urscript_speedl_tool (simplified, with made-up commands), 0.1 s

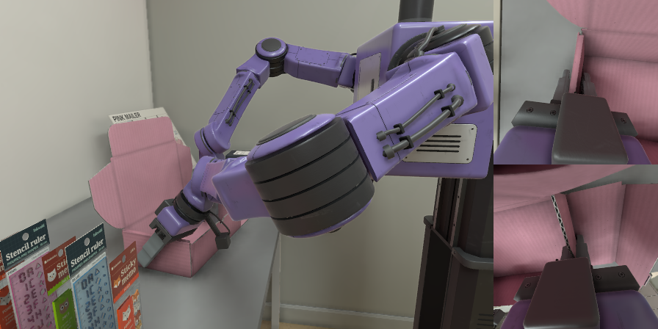R -88 343 832, -1 100 0, 36 1 93, 8. L -194 327 605, -64 76 7, 35 21 91, 25. Base. Camera 358, 0 23 97, 100 1 0

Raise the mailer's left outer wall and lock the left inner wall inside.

right: speedl(in_tool([0.000, -0.001, -0.030, 0.00, 0.00, 0.00]), a=5)
right: rq_move(194)
left: speedl(in_tool([0.007, 0.004, 0.005, -0.09, 0.03, -0.08]), a=5)
left: rq_move(177)
set_base([0.000, 0.000, 0.00])
